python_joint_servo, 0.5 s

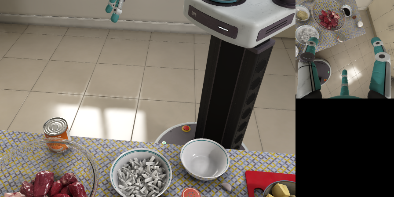R joints 5 9 126 7 87, 464 -32 1160, 62 -5 -78, -4 -100 4, 119, tips 0 -69 123, 59 34 123, -59 34 123. Torso joints 735. Camera 792 547 1462, -47 -58 -67, -78 63 0
arm.servo_j([0.082, 0.157, 2.195, 0.114, 1.514])
arm.gripper.move(0.119)
arm.move_thumb(0.000, -0.069, 0.123)
arm.move_index(0.059, 0.034, 0.123)
arm.move_middle(-0.059, 0.034, 0.123)
torso.move(0.735)

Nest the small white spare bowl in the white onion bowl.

arm.servo_j([0.046, 0.210, 2.296, -0.094, 1.548])
arm.gripper.move(0.098)
arm.move_thumb(0.000, -0.054, 0.123)
arm.move_index(0.048, 0.028, 0.123)
arm.move_middle(-0.048, 0.028, 0.123)
